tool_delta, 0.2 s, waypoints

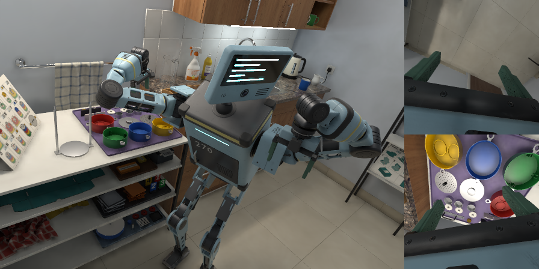R -208 646 1444, 8 99 15, -38 17 -91, 110. L 378 496 743, 0 100 0, 84 0 -54, 110. Base. Camera 921, 10 50 86, 98 -20 0

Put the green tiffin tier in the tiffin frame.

R500501501500500500487 L501500500500500500500 B500500500
